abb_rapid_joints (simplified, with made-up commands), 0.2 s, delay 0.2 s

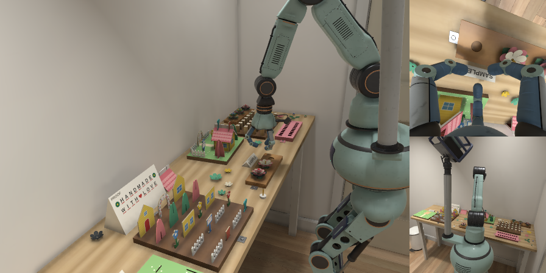R joints -19 25 131 -7 17 -51, 327 124 68, 0 0 -100, 23 97 0, 38, tips 0 -27 133, 23 13 133, -23 14 133. Torso joints 291. Base. Camera -3 1241 616, 43 -81 -39, -89 -45 -5
MoveAbsJ [-19.5,25.1,131.1,-7.2,17.2,-50.8], v10, fine, tool0;
g_MoveTo 37.6;
Set_thumb [0.0,-26.6,133.1];
Set_index [23.2,13.4,132.9];
Set_middle [-23.3,13.6,133.0];
Set_torso [291.3];
Set_base [0.0,0.0,0.0];

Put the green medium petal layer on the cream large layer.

MoveAbsJ [-5.9,25.9,127.5,-2.0,19.4,-53.8], v300, fine, tool0;
g_MoveTo 38.0;
Set_thumb [0.0,-26.4,133.5];
Set_index [23.4,13.6,133.0];
Set_middle [-23.5,13.7,133.2];
Set_base [0.0,0.2,0.0];
